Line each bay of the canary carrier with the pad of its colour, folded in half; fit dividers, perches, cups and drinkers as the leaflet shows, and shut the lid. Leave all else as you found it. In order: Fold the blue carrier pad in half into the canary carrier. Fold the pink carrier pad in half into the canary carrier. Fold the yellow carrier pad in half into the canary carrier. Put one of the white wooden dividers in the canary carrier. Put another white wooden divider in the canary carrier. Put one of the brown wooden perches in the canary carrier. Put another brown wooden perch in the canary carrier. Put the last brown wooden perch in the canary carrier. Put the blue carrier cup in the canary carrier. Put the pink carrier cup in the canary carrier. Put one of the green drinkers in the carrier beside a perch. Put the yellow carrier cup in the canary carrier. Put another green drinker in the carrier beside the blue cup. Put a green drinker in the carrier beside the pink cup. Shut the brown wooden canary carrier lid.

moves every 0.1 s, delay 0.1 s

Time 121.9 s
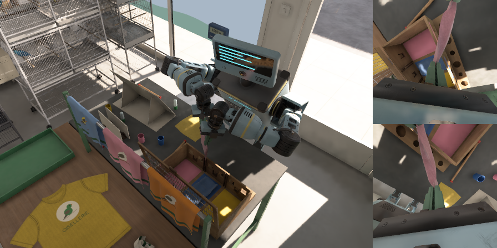C546 R524756492500600501400500492002e482707556 L526756459478597496597523508002e608719432

R492500485500515500500 L474500487498514505500
R492500485499515500500 L475500487498514505500
R491501485499514500500 L475500488498514505500e490504504
R491501485500514500500 L475501489498513505500e488503505
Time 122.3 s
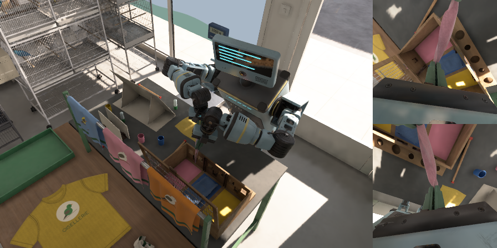C546 R520756485500600500401500514002e484707553 L515756453470595499595529486002e603723433

R490500484500515500500 L474500489499513505500e488507505
R491500484500515500500 L475500489499514505500e488509505
R491501483500515500500 L475501489499514506500e486506506
R490500483500514500500 L475500490499514506500
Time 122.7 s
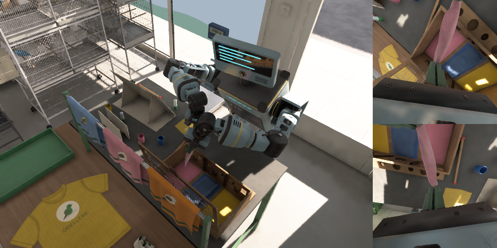C546 R516756478500600500406500535002e486707549 L504756448464593504587535467002e598725435

R490501483500514500500 L475500491499513506500
R490502483500514500500e509499489 L475501492499513505500
R488505484500514500500 L476505493499512505500
R487509486499512501500 L476509495499511505500
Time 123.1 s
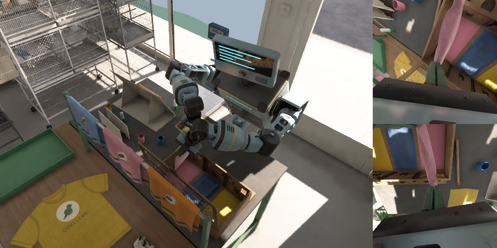C546 R512757471500600501416500555002e490708544 L493757444458590511576541449002e590728440

R486516491499510501500 L477517498500509504500
R486522496500508500500 L480522502500506502500
R488526500 L485525504500504501500
R491528504500502500500 L489528506
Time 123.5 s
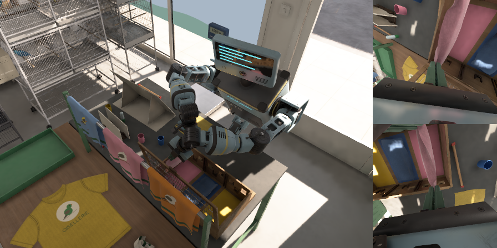C546 R506763466500600500426500567002e489711542 L483763443455588517566545440002e582733446

R493529506e491509506 L492529506
R493529507 L493529506
R494527506 L494527506
R494524505 L494524506
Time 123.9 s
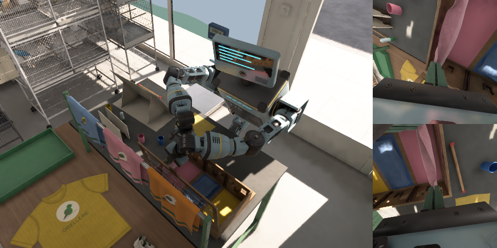C546 R502776468500600500427500569002e485716544 L479776446455588518565545439002e579740448

R496518504 L496518505e500505501
R497513504 L497514503e501504501
R498507502 L499506501
hold
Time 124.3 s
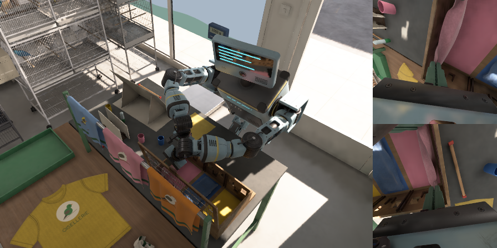C546 R500785470500600500427500569002e483721545 L477784448455588518565545439002e578743448

hold
hold
hold
hold
